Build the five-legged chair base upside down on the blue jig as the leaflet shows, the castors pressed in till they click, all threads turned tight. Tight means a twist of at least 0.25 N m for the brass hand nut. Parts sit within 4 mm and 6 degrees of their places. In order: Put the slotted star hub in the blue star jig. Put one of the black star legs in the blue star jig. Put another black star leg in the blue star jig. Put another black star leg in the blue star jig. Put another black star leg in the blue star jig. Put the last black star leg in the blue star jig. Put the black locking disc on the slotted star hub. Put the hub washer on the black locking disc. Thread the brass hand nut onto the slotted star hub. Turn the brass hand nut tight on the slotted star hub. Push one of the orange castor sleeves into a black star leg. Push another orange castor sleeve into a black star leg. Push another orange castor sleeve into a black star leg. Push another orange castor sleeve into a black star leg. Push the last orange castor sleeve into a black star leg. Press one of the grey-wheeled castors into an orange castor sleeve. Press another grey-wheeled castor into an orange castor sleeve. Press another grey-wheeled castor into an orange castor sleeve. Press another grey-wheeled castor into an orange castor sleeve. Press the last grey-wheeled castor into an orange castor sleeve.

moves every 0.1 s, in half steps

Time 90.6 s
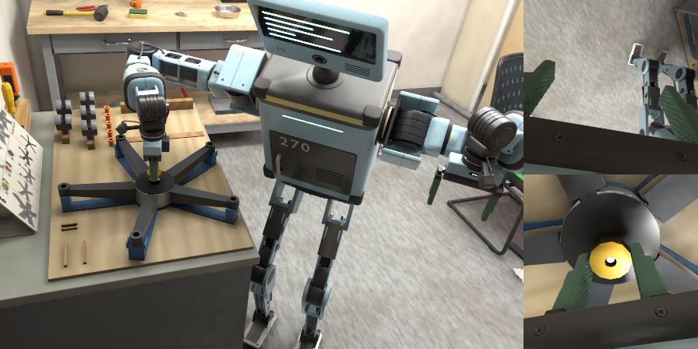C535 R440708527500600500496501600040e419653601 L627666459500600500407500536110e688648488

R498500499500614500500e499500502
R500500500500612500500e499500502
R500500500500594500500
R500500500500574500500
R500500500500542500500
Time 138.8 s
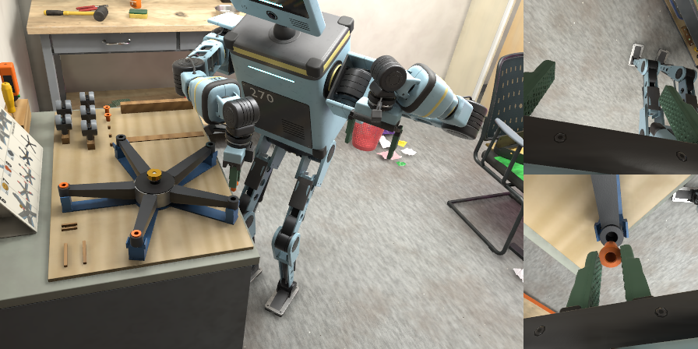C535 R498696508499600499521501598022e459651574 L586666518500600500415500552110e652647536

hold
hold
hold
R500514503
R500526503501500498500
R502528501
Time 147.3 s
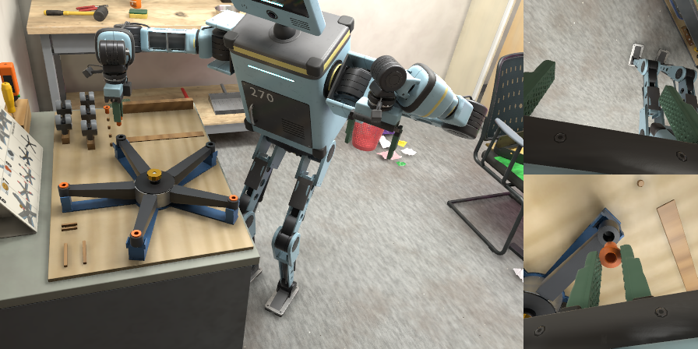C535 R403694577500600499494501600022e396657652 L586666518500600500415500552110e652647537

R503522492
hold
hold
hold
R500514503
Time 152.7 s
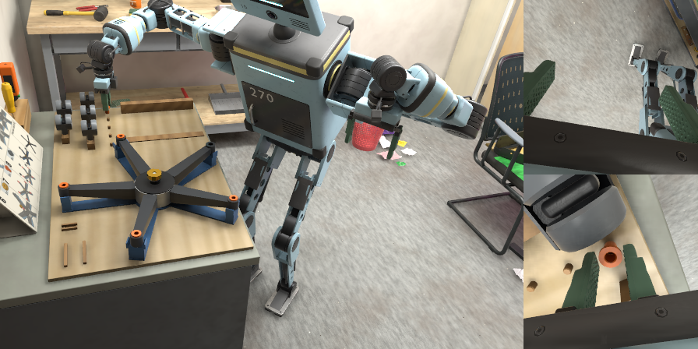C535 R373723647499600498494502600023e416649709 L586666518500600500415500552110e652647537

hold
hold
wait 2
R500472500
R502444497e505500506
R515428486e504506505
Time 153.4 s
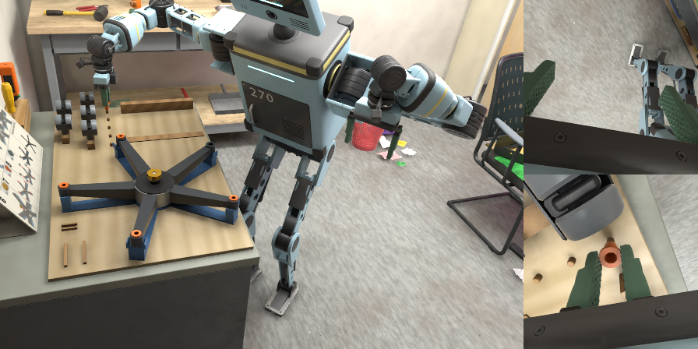C535 R373717646499600498494502600022e417649710 L586666518500600500415500552110e652647537

R531426473
R556444451501498498500
R580468431501498498500
R591480422500498500500
R595484420500498500500
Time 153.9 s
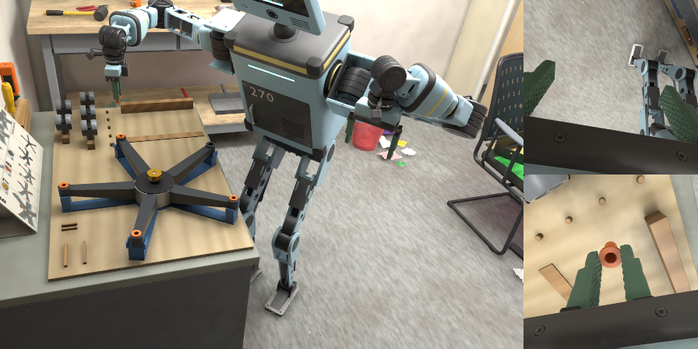C535 R390703632499600499493501600022e414650706 L586666518500600500415500552110e652647537

R598484420
R596484418498498499500
R593484419
R596484418
R598484420500498500500e456516389
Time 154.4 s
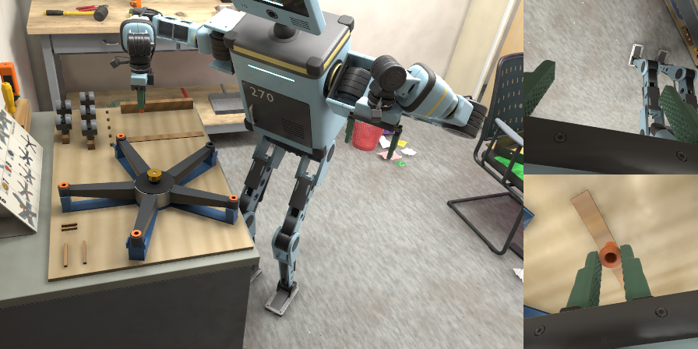C535 R416699610499600499492501600022e402654686 L586666518500600500415500552110e652646537

R600484421
R600484424498498499500
R602486428
R606486433500498500500e499500355
R608486437500498500500e513490356
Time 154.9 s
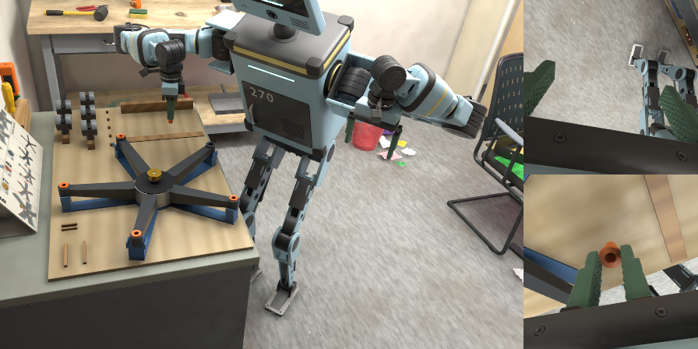C535 R445695590499600499490501599022e396656648 L586666518500600500415500552110e652647537

R612484444498498499500e526480362
R612484452e535468373
R599490460e543468391
R581500469500498500500
R551520482
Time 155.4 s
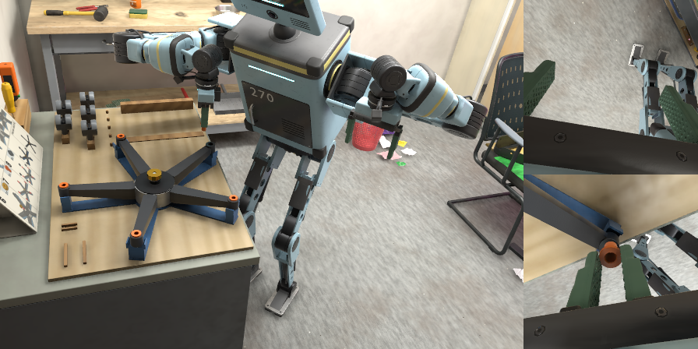C535 R472692578499600499488501599022e406650615 L586666518500600500415500552110e652647537

R526532491
R508524496
hold
R500500500498500499500
hold
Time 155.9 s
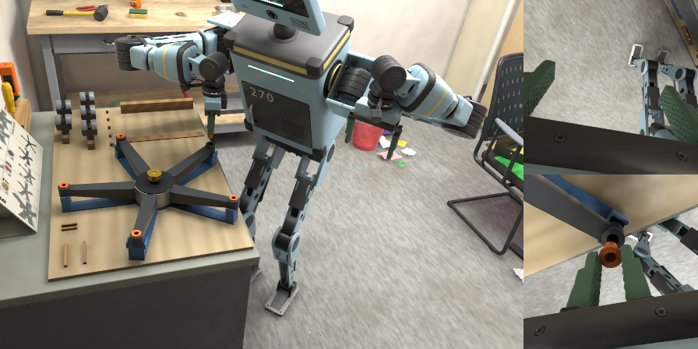C535 R476697576499600498488502599022e408653612 L586666518500600500415500552110e652647537

R499502502
R502512501501500498500
R502524501
R502528501
R503524502
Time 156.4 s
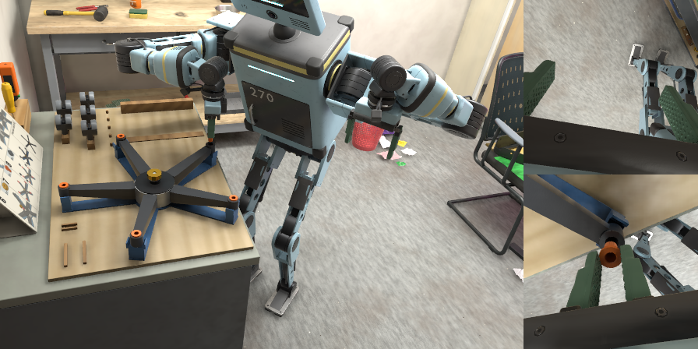C535 R476701577500600499488501599022e408656612 L586666518500600500415500552110e652647537

R502520501500500497500
R500518500
R500510500
hold
hold
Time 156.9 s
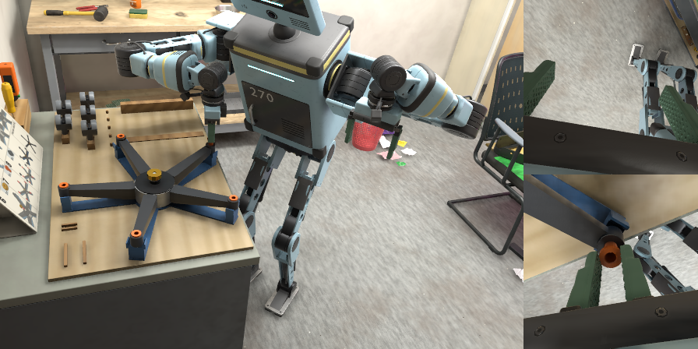C535 R476704577501600498488502599022e408658613 L586666518500600500415500552110e652647537

R500518500500500500514
R500534500
R500524500
R500506500
R500502500
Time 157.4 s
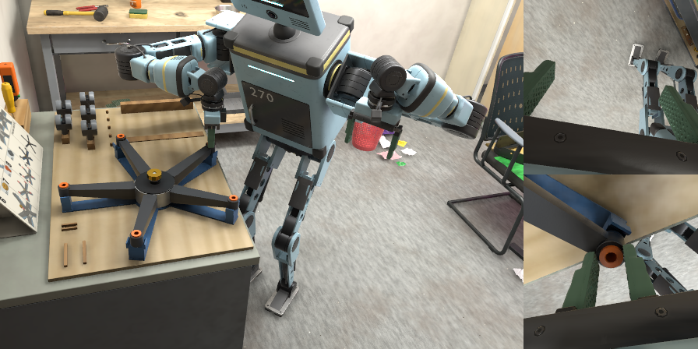C535 R476709577501600498488502599034e408661613 L586666518500600500415500552110e652647537

hold
hold
hold
R500472500
R494444501500498500500
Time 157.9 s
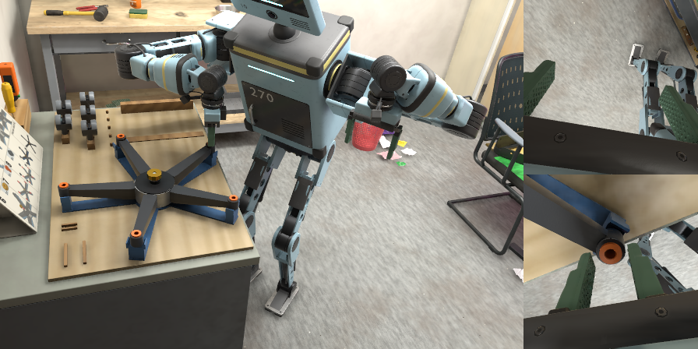C535 R476705577502600498488502599036e407660613 L586666518500600500415500552110e652647537

R475434507499490502500
R450440516499480502526
R420462527500470500500e463478584
R397488535500460500500e456496615
R385500539500456500500e463506630
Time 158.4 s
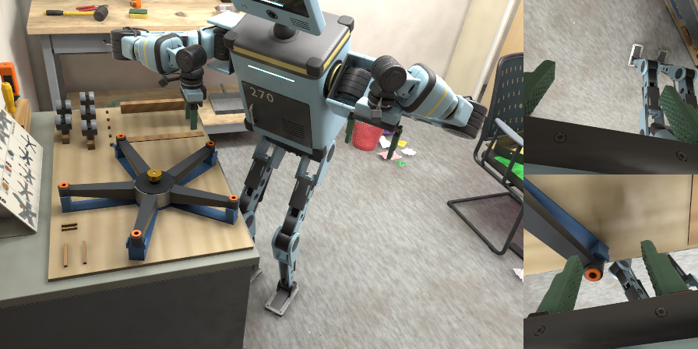C535 R456695583501600497462503592062e399653631 L586666518500600500415500552110e652647537

R384504541500456500500
R382502539499454502500
R381504541499454502500
R381502541499454502500
R381502541499454502500
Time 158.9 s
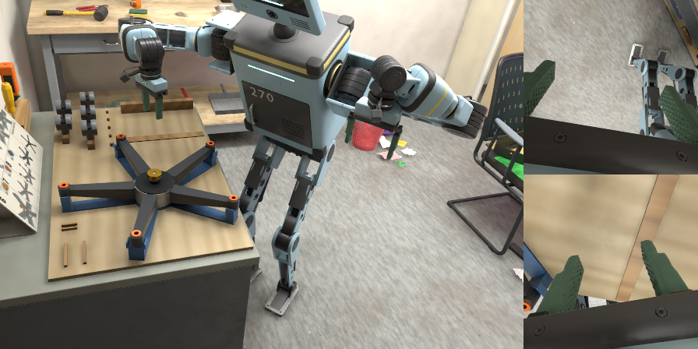C535 R424695595502600496427504568062e397655665 L586666518499600500415500552110e652647537

R382502539498454503500
R382504539498454503500
R383504538499454502500
R383502538499454502500
R382502539499454502500
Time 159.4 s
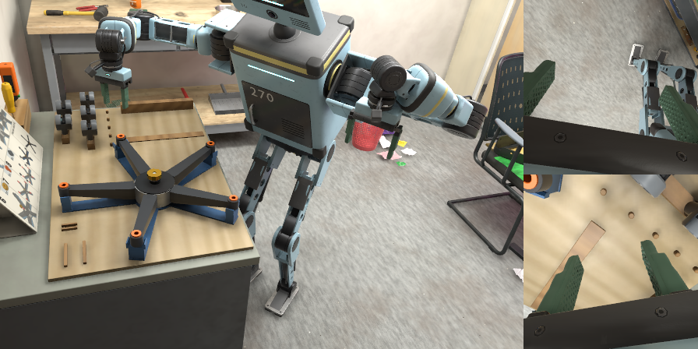C535 R391696605502600495405504531062e401654682 L586666518499600500415500552110e652647537

R384502541498454503500
R384504541498452503500
R382504539500454503500
R383502538500454503500
R387504536498454503500e490496476
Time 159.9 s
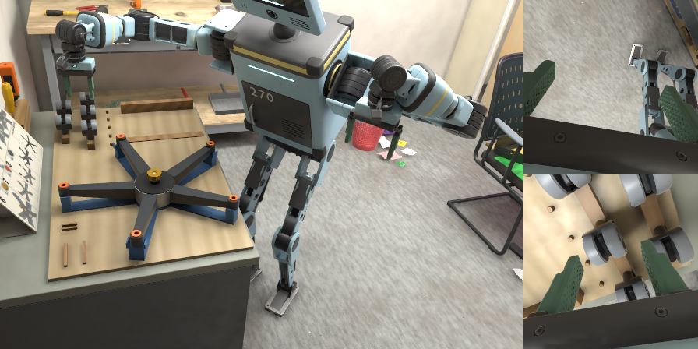C535 R359697617503600495401502488062e401655683 L586666518500600500415500552110e652647537

R403508530498462503500
R422512524498470503500
R450526512499480502500
R475536504500488503500
R490526500
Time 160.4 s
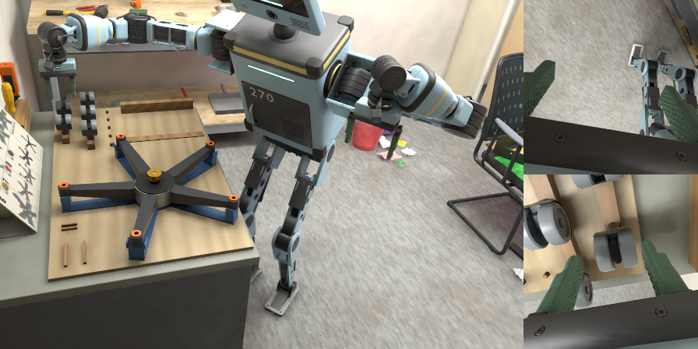C535 R343703622502600494405500468062e399655677 L586666518500600500415500552110e652647537

hold
R501500498500500500500
hold
R500504497
R498528499499500502500
R497554500498500503500
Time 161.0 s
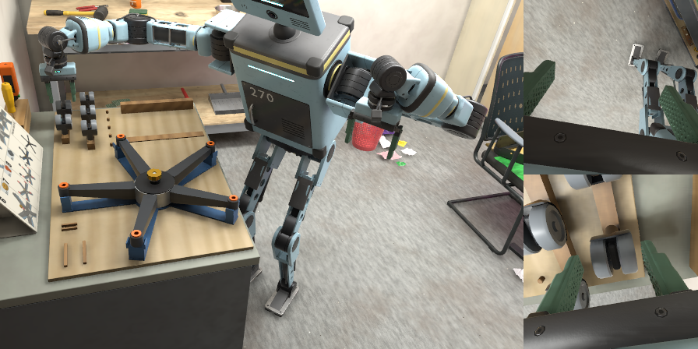C535 R343707622501600494405499468062e399656677 L586666518500600500415500552110e652647537

R499562502
R500554500
R500532500
hold
hold
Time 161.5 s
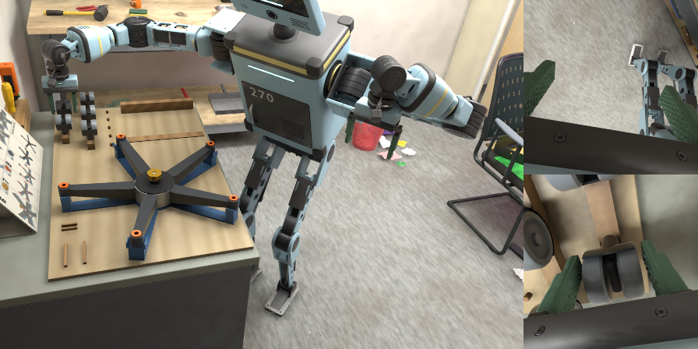C535 R343717622501600493405498468062e399659677 L586666518500600500415500552110e652647537

R500498500500500500460
R500500500500500500460
R500500500500500500460
R500500500500500500460
R500500500500500500490
R500500500500500500490
R500500500500500500490
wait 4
R500474500
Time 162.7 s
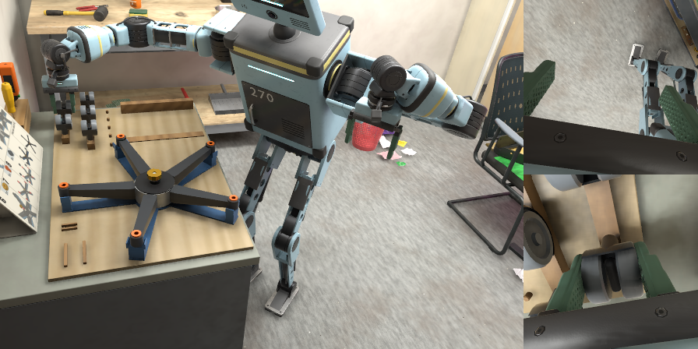C535 R343717622501600493405498468049e399659677 L586666518500600500415500552110e652647537

R501444498
R505420496500502500500
R511408491500506500500
R532422476501514498500
R557448457501522498500
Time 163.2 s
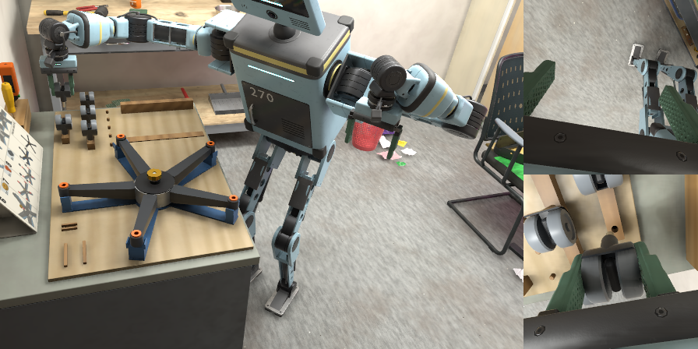C535 R346697619501600493404499473049e399655677 L586666518500600500415500552110e652647537

R577472442501530498500
R590486434501538498500
R597494428501540498500e496494488
R598494427500540497500
R598492427500540497500
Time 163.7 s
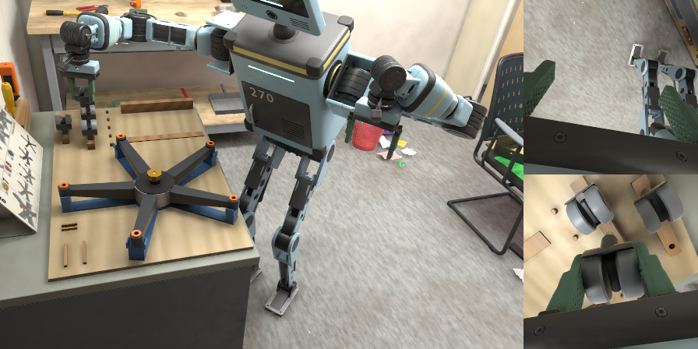C535 R371692601500600494400500507049e398654675 L586666518500600500415500552110e652647537

R599494428500540497500
R601494426501540498500
R598494427501540498500
R597492428501540498500
R597492428500540497500e497496427
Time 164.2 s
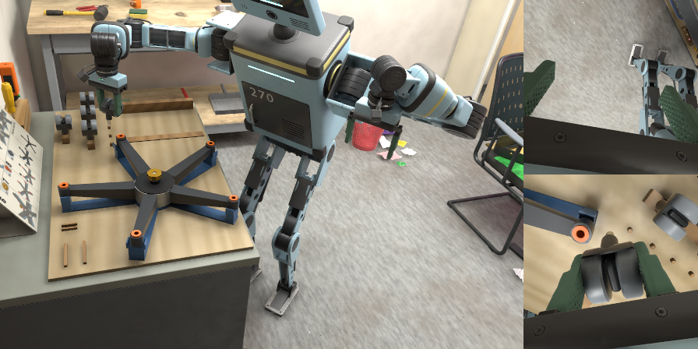C535 R398691581499600495410502543049e396655659 L586666518500600500415500552110e652647537

R598494427500540497500e501492418
R598494427501540498500
R598494430500540500500
R598492430500540500500
R597492428501540498500
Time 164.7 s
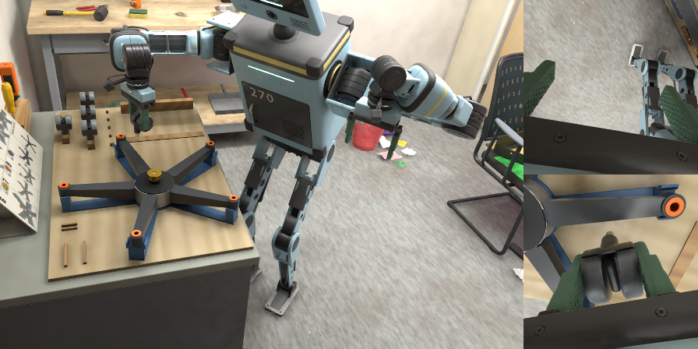C535 R425689562499600496433502574049e399654633 L586666518500600500415500552110e652647536

R597492428500540497500
R598492430498540499500e540468411
R598494430500540500500e550462408
R597492428500540500500e559470409
R599496428500540500500
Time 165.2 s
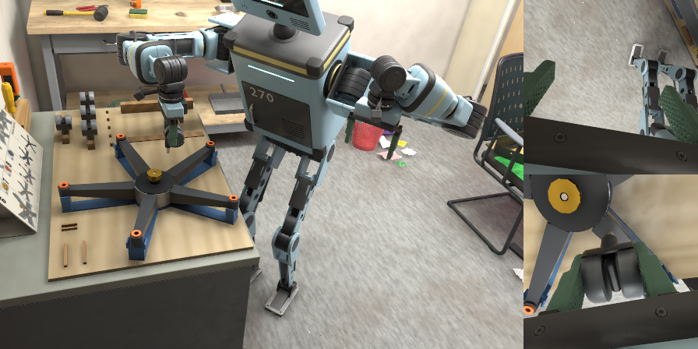C535 R452687542499600498465502594049e412647607 L586666518500600500415500552110e652647537

R598490427498540499500
R598494430498540499500
R597492428498540499500
R597492428500540500500
R595492430500538500500
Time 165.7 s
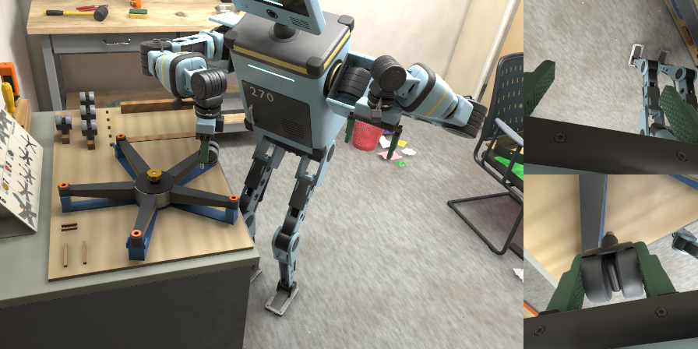C535 R479685522499600499503501600049e436644585 L586666518500600500415500552110e652646537

R594494432497536500500
R580500441497532500500
R562508453498526499500
R536522469498516499500
R515534486500508500500
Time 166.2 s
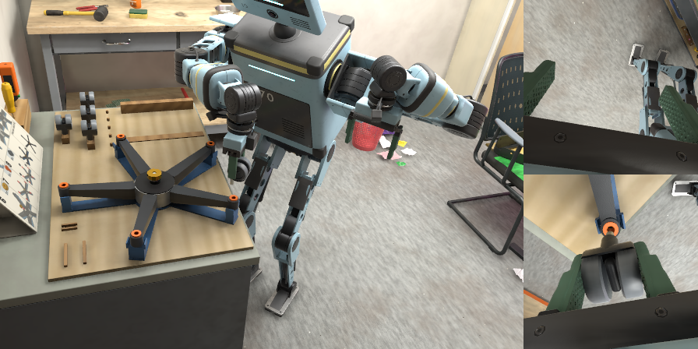C535 R499687508499600499529501596049e461643574 L586666518500600500415500552110e652646537

R503524495
hold
R500500500
hold
hold
hold
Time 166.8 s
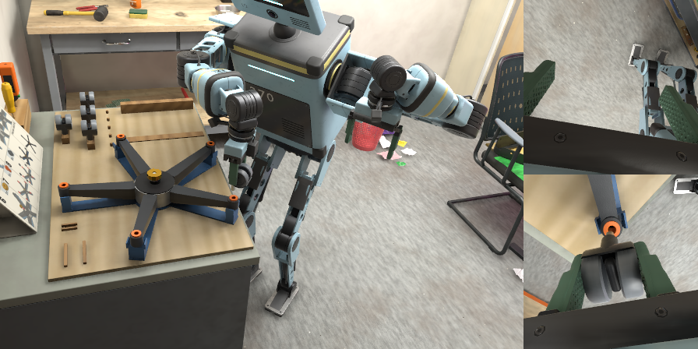C535 R499690507499600499530501595049e462645574 L586666518500600500415500552110e652646537

R502510501
R502522501498500499500
R503528500
R503526500
R502520501
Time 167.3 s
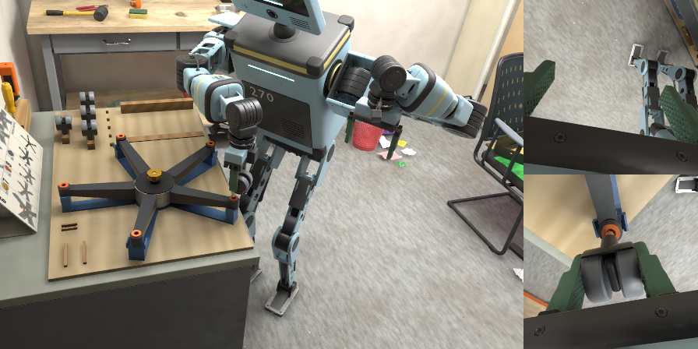C535 R500696508499600499530501595049e461648574 L586666518500600500415500552110e652646537

R502516501
R500510500
hold
hold
hold
R500512500
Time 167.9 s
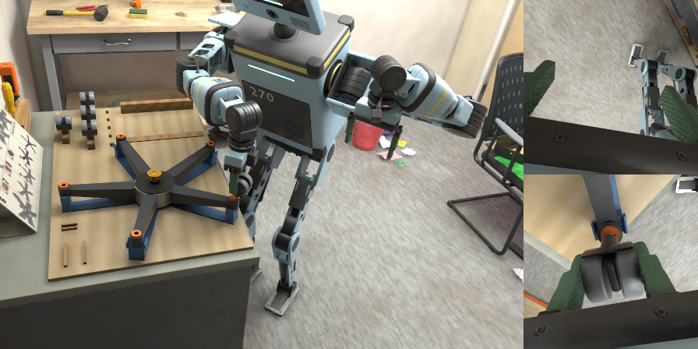C535 R500698508500600499530501595049e460649574 L586666518500600500415500552110e652646537

R500526500
R500528500
R500522500
R500522500
R500528500
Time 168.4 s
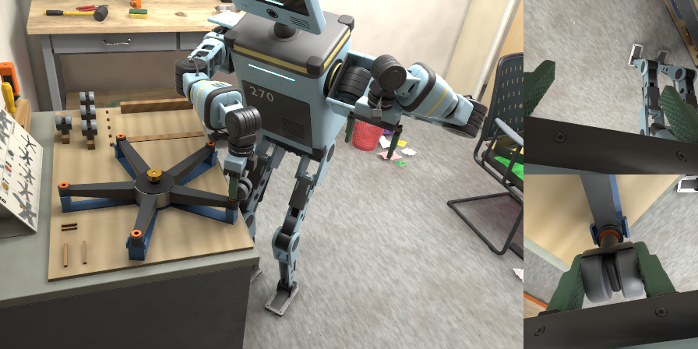C535 R500702508500600498530502595049e460651574 L586666518500600500415500552110e652646537

R500528500
hold
R500518500
R500508500
R500498500
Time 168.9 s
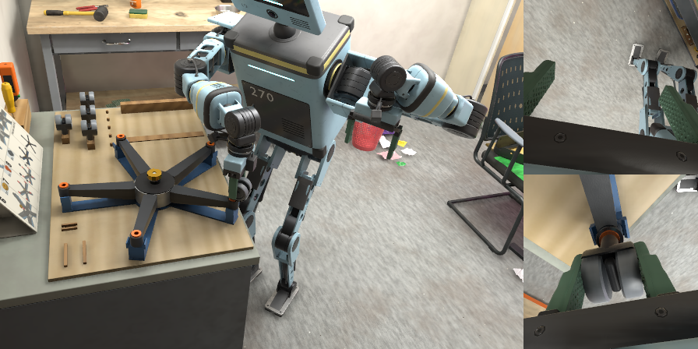C535 R500702508500600499530501595049e460652574 L586666518500600500415500552110e652647537

R500488500
hold
R502490501
R502492501500498503500
hold
hold
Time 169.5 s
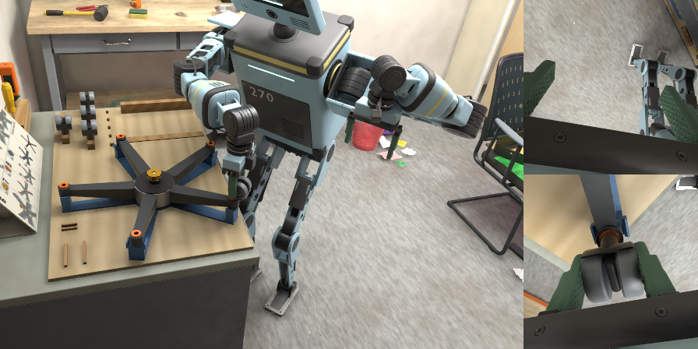C535 R500701508502600498531501595049e459651574 L586666518500600500415500552110e652646537

R503502500502498504514
R503506500
R502508501
hold
hold
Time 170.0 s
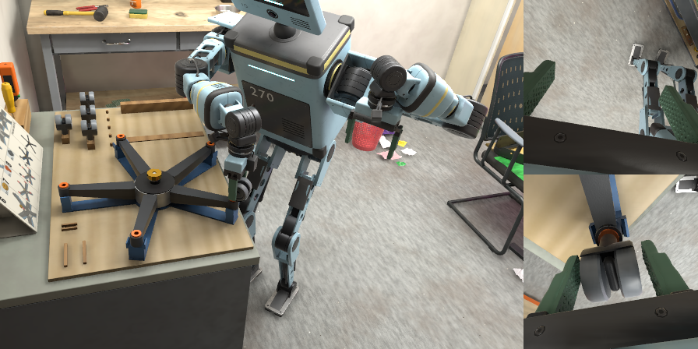C535 R500702507500600499530501595063e460651574 L586666518500600500415500552110e652646537

hold
hold
hold
R500474500
R499444502
R496418502
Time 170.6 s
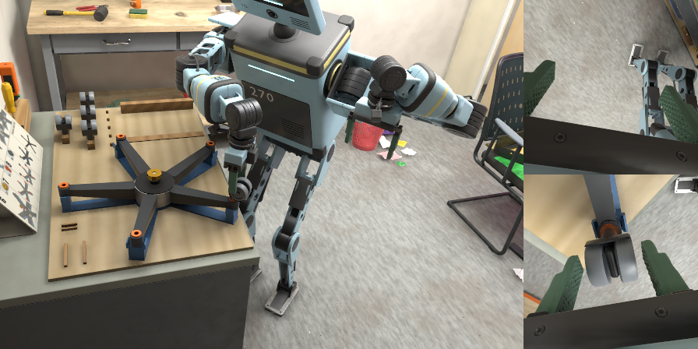C535 R500694508500600499530501595063e461648574 L586666518500600500415500552110e652646537

R490410508500496500500
R472428527500486500500
R449458548500478500500
R428484564500470500500
R416502578500464500500
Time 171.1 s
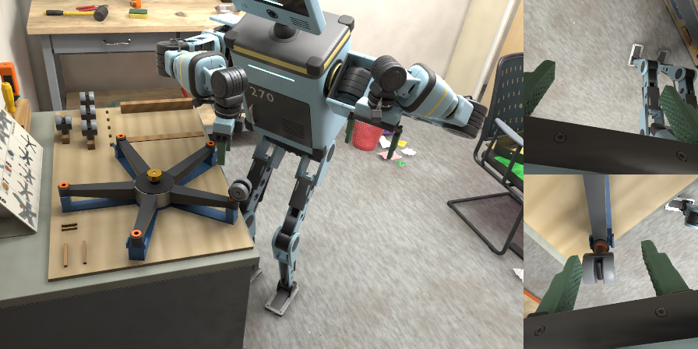C535 R487680519500600498511502599063e446640580 L586666518499600500415500552110e652646537

R410512583500460500500
R411514584501460498500
R410514586501460498500
R409514585500460500500
R409512585502460501500
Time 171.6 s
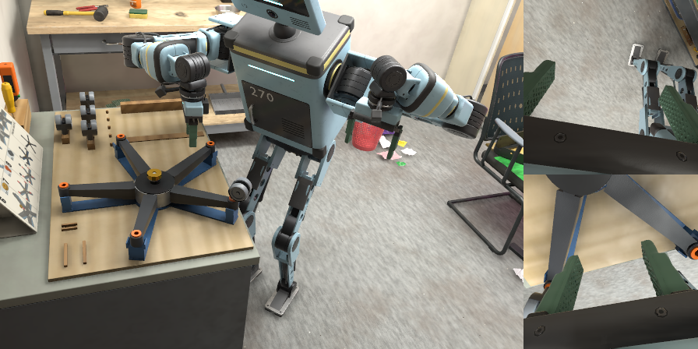C535 R462684542500600496473504596063e417645600 L586666518499600500415500552110e652646537

R411514584502460501500
R411512584502460501500
R410512583500460500500
R410512583500460500500
R411512584502460501500
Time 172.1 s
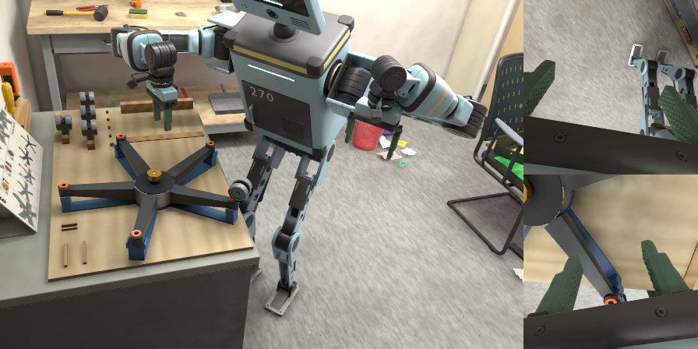C535 R438687565501600496439504579063e400651629 L586666518499600500415500552110e652646537

R410512586502460501500
R410512583500460500500
R410512583500460500500
R411512584500460500500
R411510584499460502500
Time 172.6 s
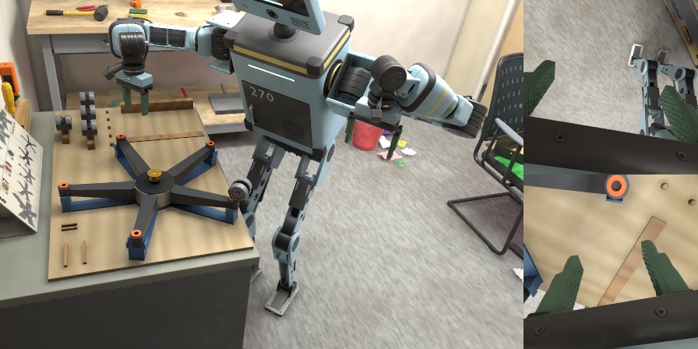C535 R413690589502600495414504551063e396654661 L586666518499600500415500552110e652646537

R411510584499460502500
R410510583499460502500
R410512583500460503500
R410512583500460503500
R411512584499460502500
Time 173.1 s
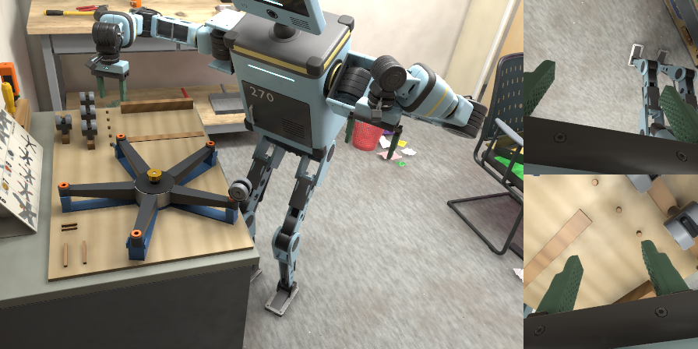C535 R388693612502600494401503516063e402653687 L586666518499600500415500552110e652646537

R413510583499460502500
R411510582499460502500
R413512583499460502500e517498534
R415512580499462502500e513502526
R427514569499466502500e509502516
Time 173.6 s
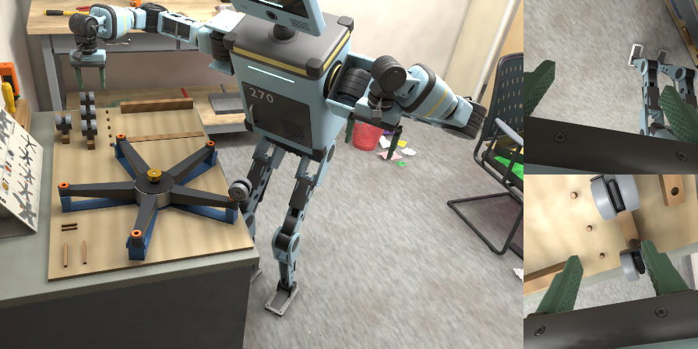C535 R364696634503600493402501479063e408652698 L586666518499600500415500552110e652647536

R442520555499474502500e505498511
R464532534502484501500e502502504
R482536515502492501500
R495524504
R499506502499498502500
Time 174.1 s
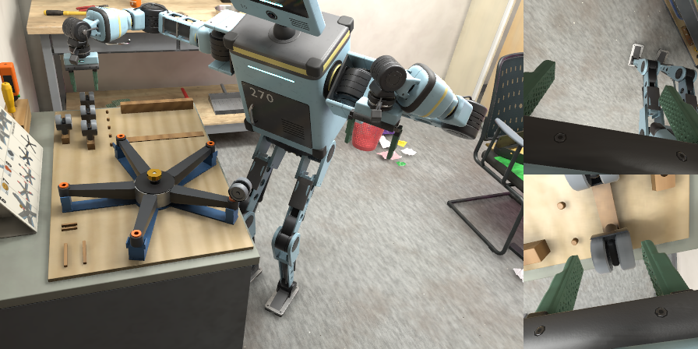C535 R357703640503600494405501469063e409652699 L586666518500600500415500552110e652647537

hold
hold
R500528500499500502500
R500556500499500504500
R500564500
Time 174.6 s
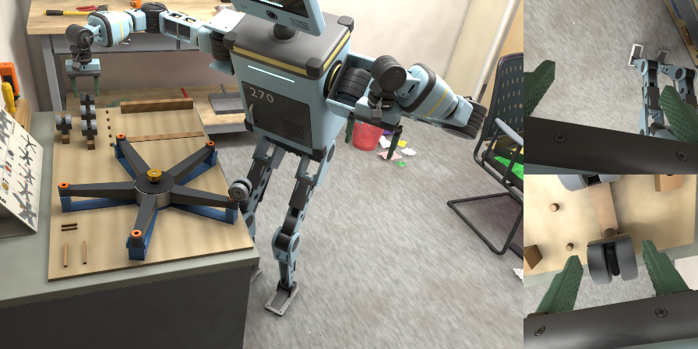C535 R357711641501600493405498468063e409652700 L586666518500600500415500552110e652647536

R500556500
R500534500
hold
hold
R500500500500500500460
